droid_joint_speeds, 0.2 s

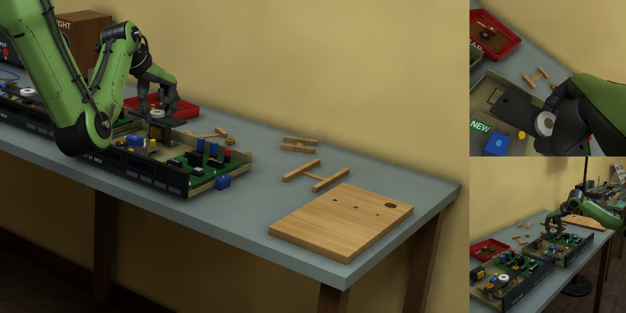R joints 4 23 118 -90 31, 479 -311 98, 0 -8 -100, 89 -46 4, 36, tips 15 22 124, 24 73 125, 6 74 125, -10 42 56. Torso joints 749. Base. Camera -1126 -934 682, 90 24 -37, 29 -95 8

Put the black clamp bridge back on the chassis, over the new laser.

[-0.33, -0.21, 0.50, -0.11, -0.15, 0.77, 0.000, 0.000, 0.000, 0.000, 0.000, 0.000, 0.000, 0.000, 0.000, 0.000, 0.000, 0.000, 0.000, 0.000, 0.000, 0.00]
